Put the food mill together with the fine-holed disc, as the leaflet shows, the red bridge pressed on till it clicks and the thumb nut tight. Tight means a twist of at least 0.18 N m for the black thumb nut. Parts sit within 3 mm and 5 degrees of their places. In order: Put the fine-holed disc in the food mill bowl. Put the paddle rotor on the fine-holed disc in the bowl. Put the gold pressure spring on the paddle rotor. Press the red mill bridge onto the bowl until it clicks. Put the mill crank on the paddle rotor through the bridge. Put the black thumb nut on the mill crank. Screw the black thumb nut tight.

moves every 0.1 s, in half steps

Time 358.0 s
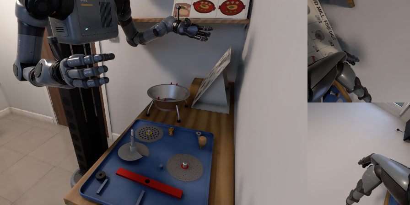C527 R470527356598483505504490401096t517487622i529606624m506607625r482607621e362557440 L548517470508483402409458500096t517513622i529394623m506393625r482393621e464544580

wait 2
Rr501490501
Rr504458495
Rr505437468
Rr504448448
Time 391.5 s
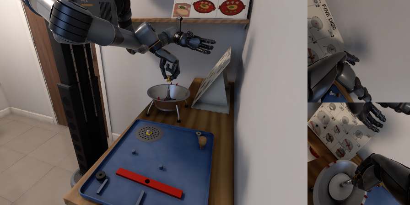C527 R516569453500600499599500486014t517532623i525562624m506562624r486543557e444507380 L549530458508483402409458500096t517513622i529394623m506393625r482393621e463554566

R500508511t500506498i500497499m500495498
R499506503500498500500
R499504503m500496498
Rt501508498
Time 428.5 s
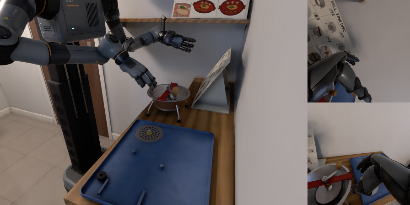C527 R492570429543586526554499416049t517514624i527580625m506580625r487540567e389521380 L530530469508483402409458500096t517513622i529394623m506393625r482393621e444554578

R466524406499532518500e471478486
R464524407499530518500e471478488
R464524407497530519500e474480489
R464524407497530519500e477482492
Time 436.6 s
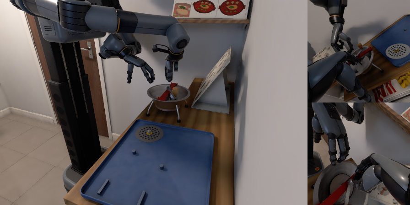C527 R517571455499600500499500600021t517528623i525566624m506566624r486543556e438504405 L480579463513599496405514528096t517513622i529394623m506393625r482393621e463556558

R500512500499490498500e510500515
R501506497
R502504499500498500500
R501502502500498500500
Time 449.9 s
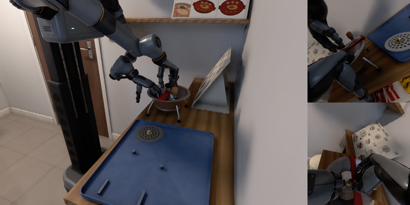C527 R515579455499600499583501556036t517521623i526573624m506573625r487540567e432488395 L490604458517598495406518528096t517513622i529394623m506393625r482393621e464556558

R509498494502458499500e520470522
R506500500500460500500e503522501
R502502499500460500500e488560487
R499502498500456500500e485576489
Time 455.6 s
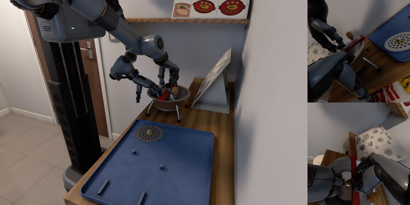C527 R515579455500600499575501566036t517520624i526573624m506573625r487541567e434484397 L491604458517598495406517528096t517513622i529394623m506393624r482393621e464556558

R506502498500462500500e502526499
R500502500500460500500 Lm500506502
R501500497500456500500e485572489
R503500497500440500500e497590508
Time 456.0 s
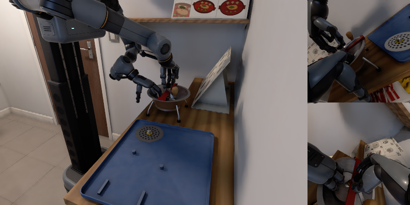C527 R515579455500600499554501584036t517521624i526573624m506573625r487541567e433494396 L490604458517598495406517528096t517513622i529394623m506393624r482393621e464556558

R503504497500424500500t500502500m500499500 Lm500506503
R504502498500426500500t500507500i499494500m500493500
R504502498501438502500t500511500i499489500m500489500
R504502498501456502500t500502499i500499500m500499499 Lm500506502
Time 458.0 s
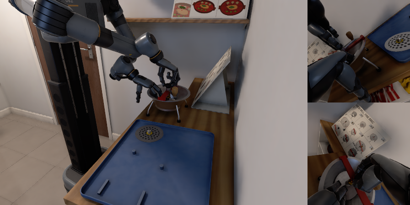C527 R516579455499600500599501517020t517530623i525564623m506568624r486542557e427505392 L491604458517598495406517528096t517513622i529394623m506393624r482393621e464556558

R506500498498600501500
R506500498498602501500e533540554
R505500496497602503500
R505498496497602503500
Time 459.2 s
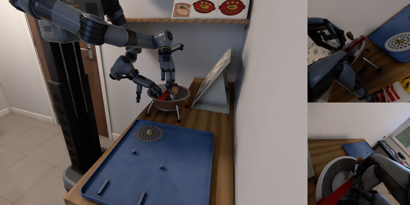C527 R517579455501600501506501400020t518530623i525565623m506568625r486543557e443516425 L491604458517598495406518528096t517513622i529394623m506394625r482393621e464556558

R498498501501496502500t500513496i500496499m500491497
R500498500501494502500t500503500i500499500m500498500 Lm500504501
R500498500501490502500t500499500i500501500m500501500
R498498501501484502500t500499500i500501500m500501500
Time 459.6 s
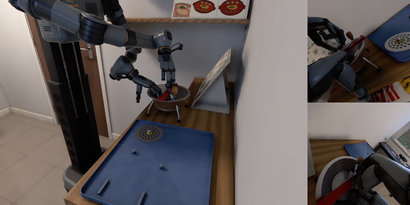C527 R517579455500600500511500401023t519528623i525567624m506569625r486543557e443516424 L491604458517598495406518528096t517513622i529394623m506393625r482393621e464556558

R498500501501470502500t499498500i500502500m500502500
R500502500503452501500t499498500i500502500m500502500
R500502500502428499500t500496500i500503500m500504500e482476434
R500502500502410499500
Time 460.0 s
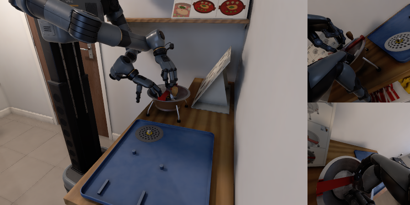C527 R516578455500600500545500411028t518526623i526569624m506572625r486543557e441513415 L490604458517598495406518528096t517513622i529394623m506393624r482393621e464556558

R500502500503404501500t500496500m500501499r500499502e466466423
R500504500503404501500t499497500r500498505
R500504500502402499500i500501500r500497507e462462433
R499504498502402499500t499498500i500501501r500498506
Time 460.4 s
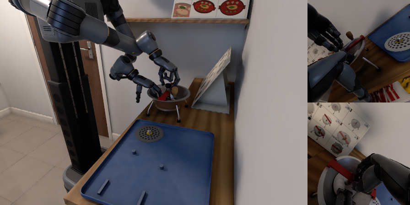C527 R516579456499600499596501473033t518522623i526571624m506573624r487540562e433506400 L490604458517598495406517528096t517513622i529394623m506392624r482393621e464555558

R499502498504402500500i500502501r500499505
R499502498504404500500r500500503e483448470
R500502496502416499500
R503500497503430501500
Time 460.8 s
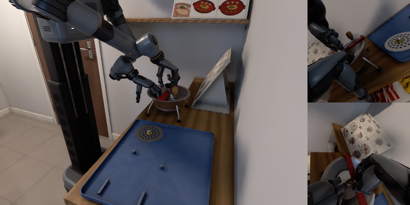C527 R515579455499600498592501540035t517521623i526573625m506573624r487540566e430495393 L490604458517598495406518528096t517513622i529394623m506393624r482393621e464556558

R504500498503438501500
R507500495502448499500e531430535
R507500495502458499500e521468524 Lm500506502
R506500498502462499500e500518500
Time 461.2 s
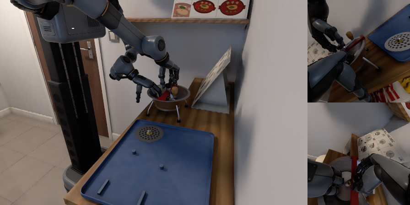C527 R516579455500600499570501571035t517521623i526573625m506573624r487540566e435483398 L490604459517598495406517528096t517513622i529394623m506393625r482393621e464556558

R502500499501460502500e488560486
R501502497501458502500e484576487
R503502497500442500500e493586505
R503502497500424500500i500499500
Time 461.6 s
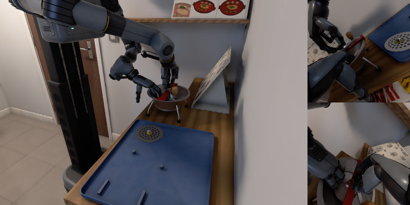C527 R515579455500600499537501593035t517521623i526573625m506573624r487540566e433499397 L490604458517598495406518528096t517513622i529394623m506392625r482393621e464556558

R503502497500424500500t499506500i499493500m500495500
R504500500500436500500t499511500i499489500m500489500
R503502501500456500500t500504500i500498500m500499500
R504502498500476500500t501510498i500497499m500498499r500500498
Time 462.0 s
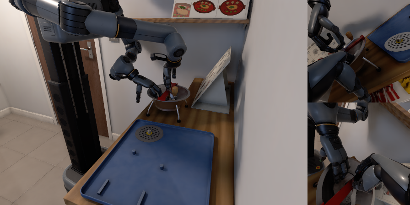C527 R515579455500600500496500600025t517525624i525566625m506568624r487540566e438506406 L490604458517598495406518528096t517513622i529394623m506393625r482393621e464556558

Rt502518494i500495497m500495497r500500497 Lm500506501
R504502500498504501500t502521493i499492497m500492497
R503502503498522501500t501521493i499491497m500489496r500500497
R503500503497540499500r500500497e479486463 Lm500506502
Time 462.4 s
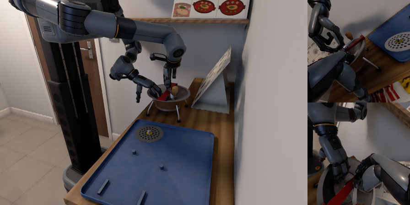C527 R515579454500600499506501600020t518529623i525564623m506568624r487540562e438506405 L491604458517598495406518528096t517513622i529394623m506393624r482393621e464556558

R503500501497560499500
R504502500498578501500r500500497e474450452
R505502502500576500500e490416470
R504502500502552499500e506420493
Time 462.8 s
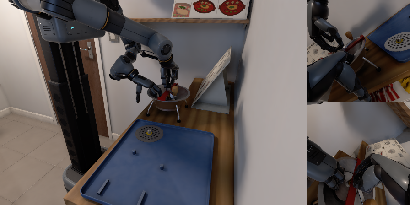C527 R515579455500600499555501584020t517529623i525563623m506568624r487540559e433495396 L490604458517598495406517528096t517513622i529393623m506392624r482393621e464555558

R504502498500534500500r500501498 Lm500507502
R504502500500528500500e517434521 Li500501500
R506502498500526500500
R505500496499526503500r500501499e517442530
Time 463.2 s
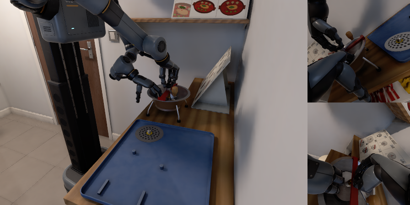C527 R515579455500600499571501570020t517529623i525563623m506567624r487541558e436480400 L490604458517598495406517528096t517513622i529394623m506392624r482393621e464556558

R504500498501526502500e502484504
R503502501501526502500
R500502500501540502500
R502502499500560500500 Li500499500
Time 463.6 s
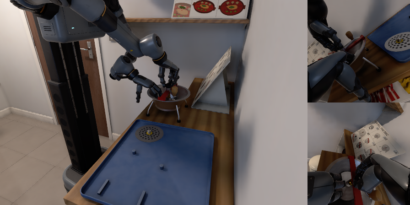C527 R515579455499600499587502549020t516529623i525563623m506568624r487542557e434484397 L491604458517598495406517528096t517513622i529394623m506393624r482393621e464555558

R504502498498576501500
R506500500498588501500
R506500500498596501500e508558520
R506500498498600501500
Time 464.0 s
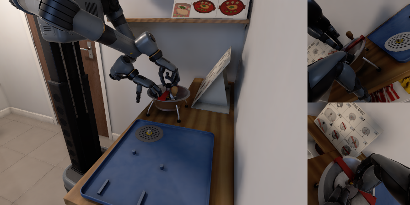C527 R516579456499600500600501492020t516529623i525563623m506568624r487542557e431501395 L491604459517598495406517528096t517513622i529393623m506393624r482393621e464555558

R506500498498602501500e535538553 Lm500507503
R503500497496600502500
R503498497496600502500t503520493i499493498m500488496r500501499e538532573
R503500497499600503500e541518578
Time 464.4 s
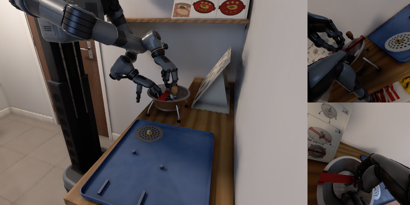C527 R517579455500600501566501425020t517529623i525563623m506568624r487542557e439510409 L491604458517598494406518528096t517513622i529393623m506393625r482393621e464555558

R501498497499596503500
R499498498499580503500 Lm500506501
R499498498499560503500
R498498501499532503500 Lm500505501
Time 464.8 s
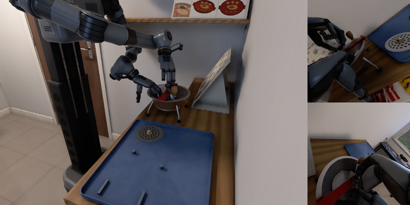C527 R517579455500600501508501400020t518530623i525564624m506568624r486543556e444514423 L491604458517598495406518528096t517513622i529393623m506394625r482393621e464556558

R498498501498510501500
hold
hold
R498498501503496501500t500510497i500496499m500494498 Lm500504502
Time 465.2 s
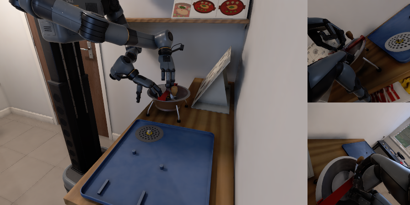C527 R517579455500600500505500400020t518530623i525564624m506568624r486543556e444515425 L491604458517598495406518528096t517513622i529393623m506394625r482393621e464556558

R498498501503492501500t499500500i500499500m500500501
R498498501501490502500t500499500i500501500m500501500e500490489
R498500501501486502500t500499500i500501500m500502500
R499502503501468502500t500498500i500502500m500502499
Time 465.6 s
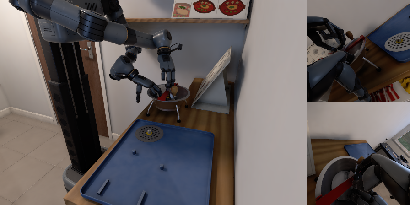C527 R517579455500600500515500401024t519528623i525567624m506570625r486543556e444513423 L490604458517598495406518528096t517513622i529393623m506393625r482393621e464556558

R501502502502448499500t500498500i500502500m500503500
R500502500502428499500t500496500i500503500m500503500e481476437
R500504500503410501500 Lm500505501
R500504500503404501500i500501500m500501500e466466423
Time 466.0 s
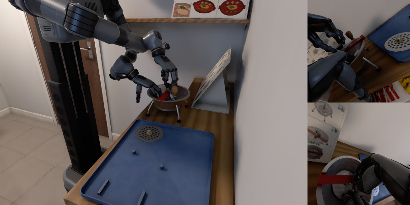C527 R516579455499600500567501426031t519524623i526570624m506573625r486543556e440509411 L490604458517598495406518528096t517513622i529393623m506393625r482393621e464555558

R500502500503402501500t499497500i500501500m500499500r500498504
R498502501503402501500i500501500m500499500r500497506e463462435
R497502499504402498500t498498501i500502500r500498508
R499502498504400498500e469460455
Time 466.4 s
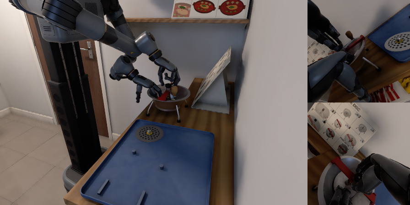C527 R516579456499600499598501482034t518522623i526571624m506572625r487540562e432501397 L490604458517598495406517528096t517513622i529393623m506393624r482393621e464556558

R499502498503402501500t499499500r500500504
R501502497503416501500r500500503 Lm500506502
R504502498504428500500e517432510
R502502499504436500500e536406540
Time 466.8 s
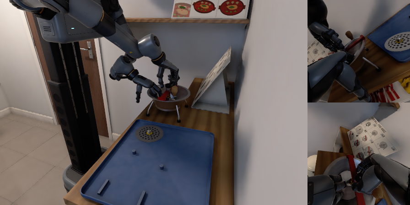C527 R515580455499600499589502546035t517521623i526572624m506572625r487540566e432489395 L490604458517598495406517528096t517513622i529393623m506392624r482393621e464556558

R504498498502454499500e545402562
R512498497501472497500e518460529
R507498497499478498500e486546476
R500502494501478502500e474562463
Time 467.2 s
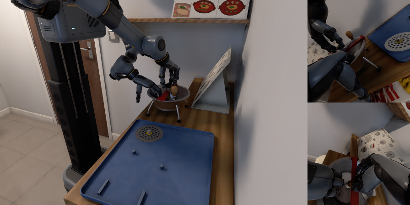C527 R515579456500600499571501570035t517521623i526572624m506572625r487540567e436482399 L490604459517598494406517528096t517513622i529393623m506392624r482393621e464556558

R498502490501478502500
R502500499500476500500e489538489
R505500502500476500500
R504502500500478500500e491540495 Lm500506502
